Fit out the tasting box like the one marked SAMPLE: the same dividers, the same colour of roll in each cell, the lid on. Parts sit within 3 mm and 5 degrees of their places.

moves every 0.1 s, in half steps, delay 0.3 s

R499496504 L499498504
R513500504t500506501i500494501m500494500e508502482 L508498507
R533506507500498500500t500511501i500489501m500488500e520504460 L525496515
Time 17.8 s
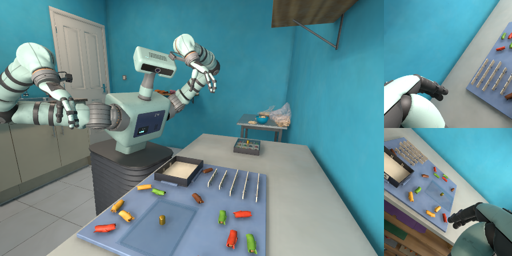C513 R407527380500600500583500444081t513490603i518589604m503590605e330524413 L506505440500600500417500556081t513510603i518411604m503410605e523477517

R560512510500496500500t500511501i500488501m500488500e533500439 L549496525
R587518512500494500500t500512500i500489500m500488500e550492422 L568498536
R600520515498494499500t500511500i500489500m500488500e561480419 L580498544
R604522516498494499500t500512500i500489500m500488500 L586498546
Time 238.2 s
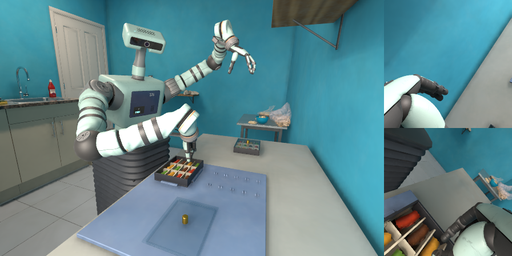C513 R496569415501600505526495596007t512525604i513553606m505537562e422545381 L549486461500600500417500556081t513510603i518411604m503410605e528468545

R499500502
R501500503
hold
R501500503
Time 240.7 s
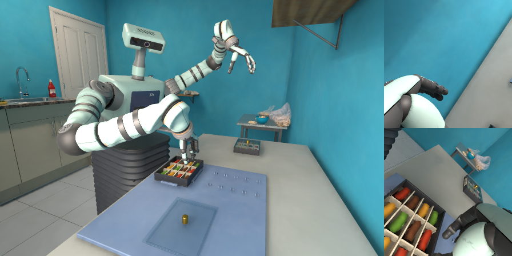C513 R496560388502600503560497580015t512520604i513558606m505537563e414537375 L549486461500600500417500556081t513510603i518411604m503410605e529468545

R497498410497538501500
R497498410497538501500
R497496410497538501500
R496498412497536501500
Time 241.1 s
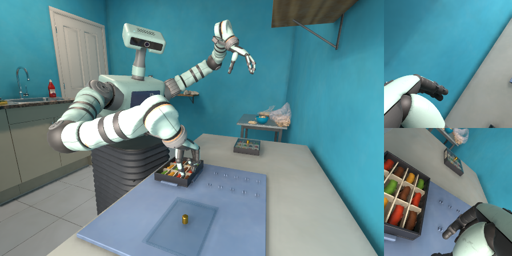C513 R495560368501600502580498560015t512520604i513558606m505537563e411534373 L549486461500600500417500556081t513510603i518411604m503410605e529468545

R496504418497534501500
R497512429497532501500
R498516449497524501500
R499516470498516499500
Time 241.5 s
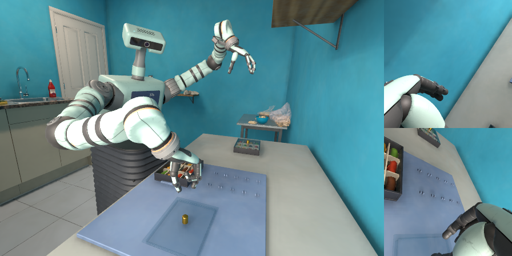C513 R494561348500600501593499536015t512520604i513558606m505537563e412532373 L549486461500600500417500556081t513510603i518411604m503410605e529468545

R499508489498508499500
hold
hold
hold
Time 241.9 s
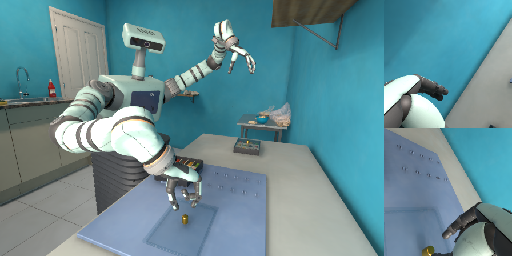C513 R494564340500600501597500523015t512520604i513558606m505537563e413532373 L549486461500600500417500556081t513510603i518411604m503410605e529468545

hold
R501516504
R501534504t500503500i500496500
R499532504t500506500i500494500
R499520504i500494500
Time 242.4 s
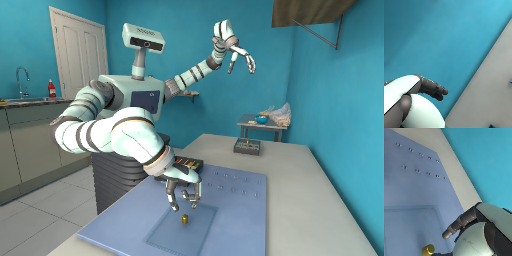C513 R494565340500600500597500523015t512520604i513558606m505537563e413533373 L549486461500600500417500556081t513510603i518411604m503410605e529468545

R499508504t500505500i500494500
Rt500504500i500494500
Rt500504500i501494500
Rt500501499i500497499
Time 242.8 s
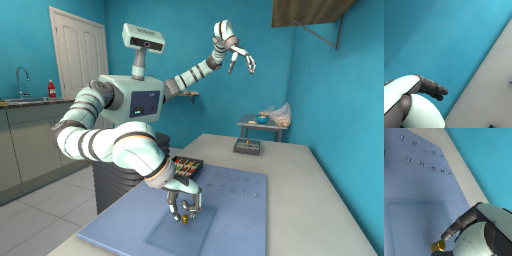C513 R495571340500600500597500523007t512525605i513553606m505537563e413535374 L549486461500600500417500556081t513510603i518411604m503410605e528468545

Rt501505498i501494497m500500499
Rt501507498i501493497m500500497
Rt501508498i501493498
Rm500500497
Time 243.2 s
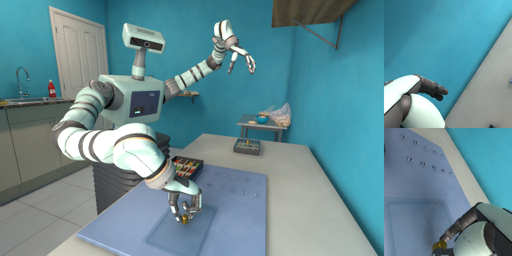C513 R495571340500600500597500523005t512526605i513550606m505537563e413535374 L549486461500600500417500556081t513510603i518411604m503410605e529468545

R497494501m500500497
R499490502
R499476504
R497462509m500500497
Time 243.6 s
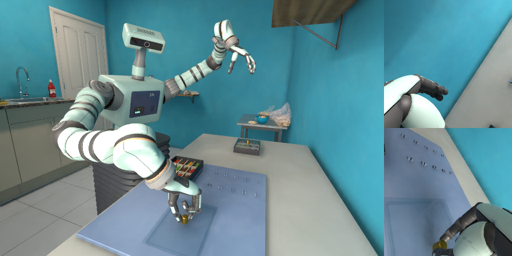C513 R494572340500600500597500523004t513527604i513549606m505537559e413535374 L549486461500600500417500556081t513510603i518411604m503410605e529468545

R495456526498500499500
R494456542
R493464559
R493474570
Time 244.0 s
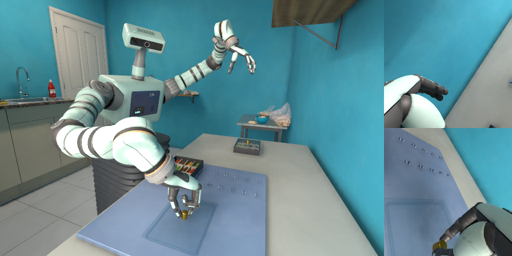C513 R494566341500600500597500523004t513527604i513549606m505537556e411533373 L549486461500600500417500556081t513510603i518411604m503410605e528468545

R493484576
R492494580500500500500e476514502
R492496580
R491496582501498498500
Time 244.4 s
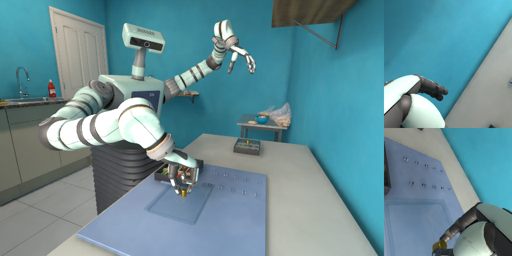C513 R493560354500600499597500523004t513527604i513549606m505537555e403533372 L549486461500600500417500556081t513510603i518411604m503410605e529468545

R491498582
R490498581500500500500
R492496580
R492496580
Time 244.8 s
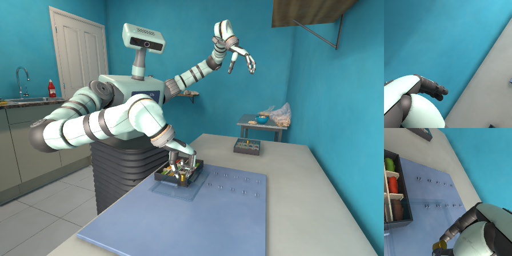C513 R492560371501600498597499523004t513527604i513549606m505537555e398535372 L549486461500600500417500556081t513510603i518411604m503410605e529468545

R493498576
R493498571501498498500
R492500563
R493500552500500500500e513514506
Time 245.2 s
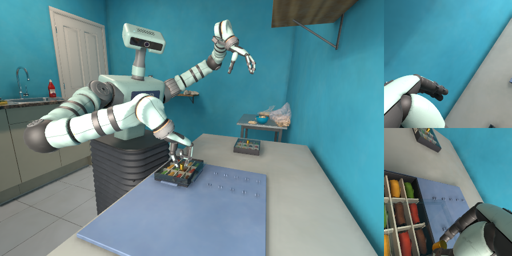C513 R490560389501600497597499523004t513527604i513549606m505537555e397535372 L549486461500600500417500556081t513510603i518411604m503410605e529468545

R495500540
R497502527
R499500515
hold
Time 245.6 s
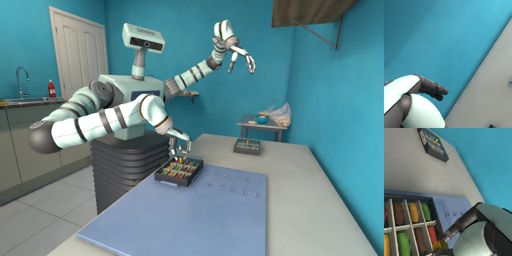C513 R489561401502600497597499523004t513527604i513549606m505537555e399537373 L549486461500600500417500556081t513510603i518411604m503410605e528467545

hold
hold
R497502501496500494500
R497508503493502489500
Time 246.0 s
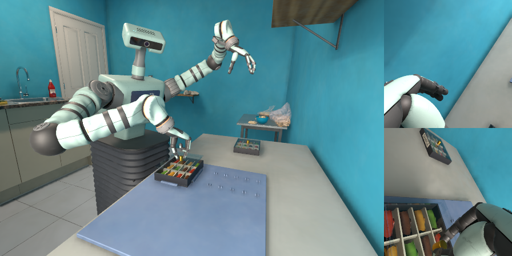C513 R489561404502600497597499523004t513527604i513549606m505537555e399537373 L549486461500600500417500556081t513510603i518411604m503410605e529467545

R497508503494502492500
R497508503
R498506506
R497502509
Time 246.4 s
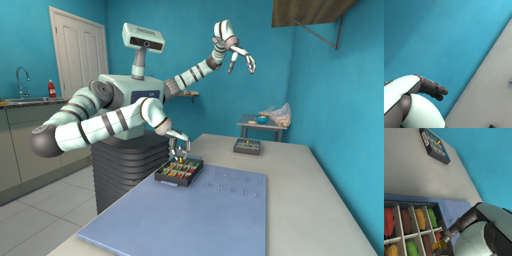C513 R488563404507600494597495522004t513527604i513549606m505537555e397540374 L549486461500600500417500556081t513510603i518411604m503410605e529467545

R497500508502500501500
R497500503504500501500
R500500500507500504500
R501500498509500505500
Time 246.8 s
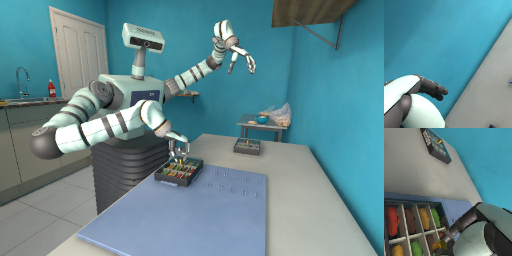C513 R488565405507600494597495522004t513527604i513549606m505537555e397541375 L549486461500600500417500556081t513510603i518411604m503410605e529467545

R501500498507500504500
R501500498507500504500
R501500498
hold
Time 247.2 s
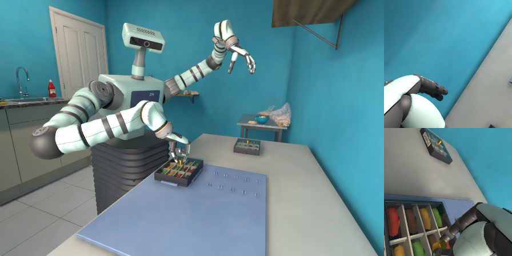C513 R488565404503600500597497522004t513527604i513549606m505537555e397540374 L549486461500600500417500556081t513510603i518411604m503410605e529467545

hold
hold
R498504499
R498510499
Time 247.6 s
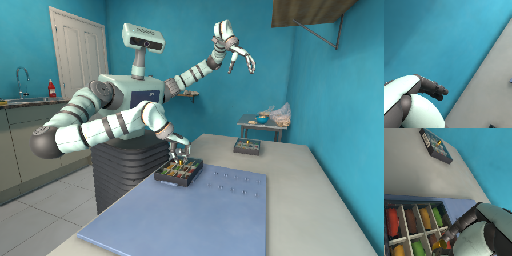C513 R488566404502600502597498522004t513527604i513549606m505537555e398540374 L549486461500600500417500556081t513510603i518411604m503410605e529467545

R500512500
R499516502
R499518502
R500522500
R500524500
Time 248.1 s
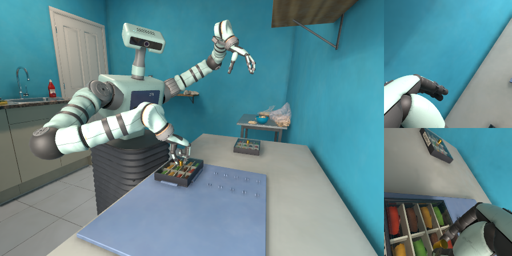C513 R489567404502600502597497522003t513527604i513549606m505537555e397541375 L549486461500600500417500556081t513510603i518411604m503410605e529467545

R500526500
hold
R498528499
hold
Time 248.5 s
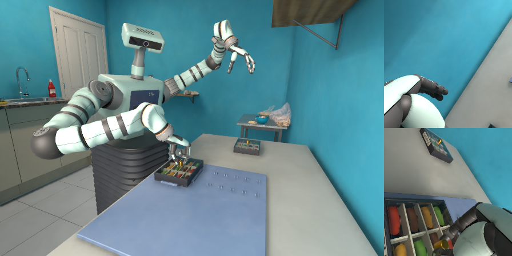C513 R489567404503600502598497522003t513527604i513549605m505537555e398541375 L549486461500600500417500556081t513510603i518411604m503410605e529468545

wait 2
R498522499
R498514499
R500510500
R497504501
R497500501
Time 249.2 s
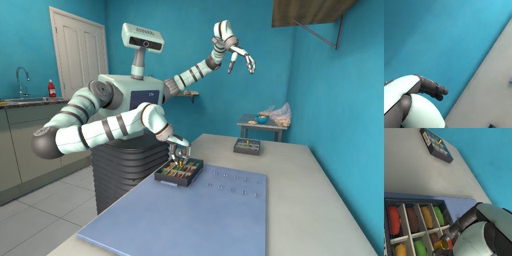C513 R489567404502600502598497522003t513527604i513549605m505537555e398541375 L549486461500600500417500556081t513510603i518411604m503410605e529468544

R497496501
R497494501
R499494504
hold
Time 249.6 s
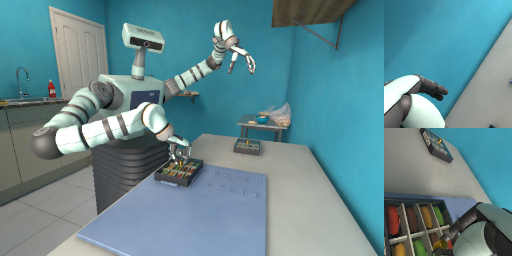C513 R489567404502600502598498522004t513527604i513549605m505537555e398540374 L549486461500600500417500556081t513510603i518411604m503410605e529468545

hold
R497496501
hold
Rt500505499i501494498m500500499
Rt500502500i500498500
Rt500499500i500501500m500500501
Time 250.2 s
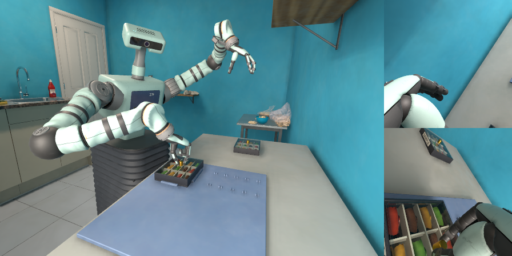C513 R489566404502600502598497522004t513526605i513549606m505537555e397540374 L549486461500600500417500556081t513510603i518411604m503410605e528467545

Rt500499500i500501500m500500501
Rt500498500i500502500
Rt500498500i499503500
Rt500497500
Rt500499500i500504500m500500502
hold
Rt500501500
Rt500500499m500500502
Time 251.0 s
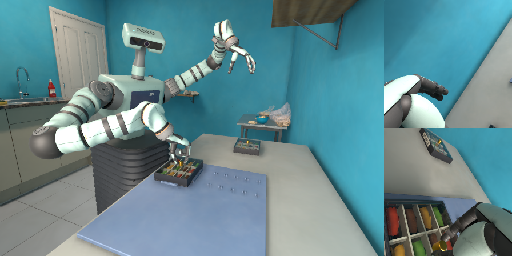C513 R489566404502600502598498522009t513523605i513553606m506537556e397540374 L549486461500600500417500556081t513510603i518411604m503410605e528467545

R499494502t500494500i500506500
R499490502t500490500i500510500m500500502
R499478502i500509499m500500502
R497462501m500499503
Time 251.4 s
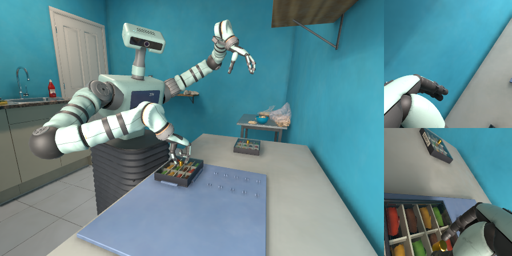C513 R489566404502600502598498522012t513522604i513556606m506537558e398540374 L549486461500600500417500556081t513510603i518411604m503410605e528467545

R496436499
R491414495499500502500m500500502
R474410483e492442485
R457424471497500501500
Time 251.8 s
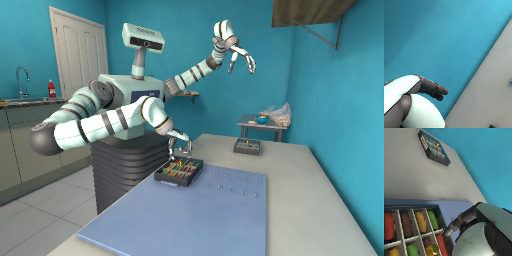C513 R488558404502600502598498522024t513514605i513565605m506536561e399534372 L549486461500600500417500556081t513510603i518411604m503410605e529467545

R445454462497500501500
R440480459499500504500
R452494467
R469498479
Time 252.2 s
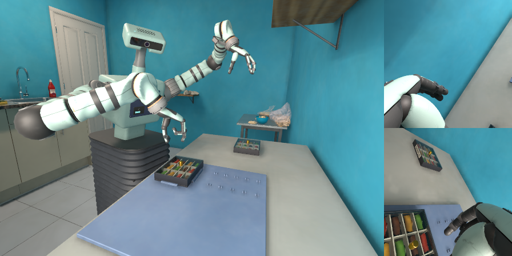C513 R480543398501600500598499522025t513514605i513565605m506537562e391522370 L549486461500600500417500556081t513510603i518411604m503410605e528468545

R486500491
R496498499
hold
hold
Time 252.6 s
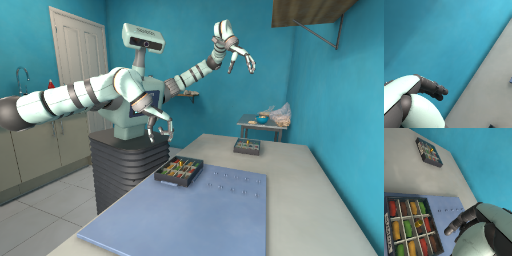C513 R473543392500600500598500522025t513514605i513565605m506537562e382519371 L549486461500600500417500556081t513510603i518411604m503410605e529468545

hold
hold
hold
hold
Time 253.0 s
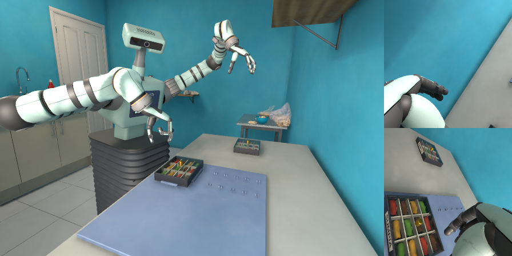C513 R473542392500600500598500522025t513514605i513565605m506537562e382519371 L549486461500600500417500556081t513510603i518411604m503410605e529468545

hold
hold
hold
hold
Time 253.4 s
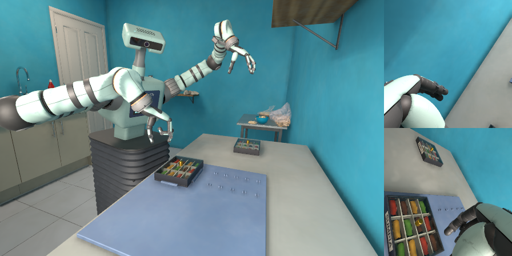C513 R473543392500600500598500522025t513514605i513565605m506537562e382519371 L549486461500600500417500556081t513510603i518411604m503410605e529468545

hold
hold
hold
hold
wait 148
done
